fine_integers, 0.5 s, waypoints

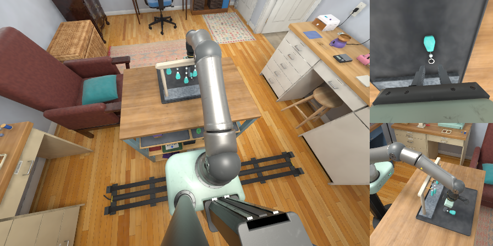R 681 -36 60, -22 -1 -97, 3 -100 0, 33. Camera -5 139 688, 44 -8 -89, -17 -98 0
68097,-3570,5958,31151,463,-3517,3314

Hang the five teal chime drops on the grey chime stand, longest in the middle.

67900,-3544,4358,31225,498,-3372,3314
